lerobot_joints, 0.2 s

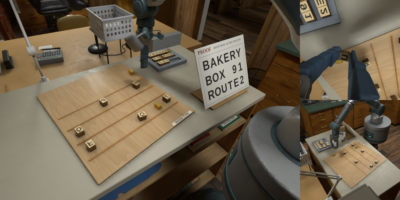R joints 4 48 83 1 48 -51, 673 -37 80, 1 1 -100, -73 68 0, 26. Torso joints 222. Base. Camera 140 489 514, 51 -55 -66, -72 -70 3
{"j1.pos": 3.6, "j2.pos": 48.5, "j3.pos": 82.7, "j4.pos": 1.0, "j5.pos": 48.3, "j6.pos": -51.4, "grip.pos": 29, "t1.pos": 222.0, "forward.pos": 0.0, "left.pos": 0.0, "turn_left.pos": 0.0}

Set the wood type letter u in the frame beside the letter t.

{"j1.pos": 9.5, "j2.pos": 49.1, "j3.pos": 81.7, "j4.pos": 0.2, "j5.pos": 48.8, "j6.pos": -66.7, "grip.pos": 21, "t1.pos": 222.0, "forward.pos": 0.0, "left.pos": -0.2, "turn_left.pos": 0.0}
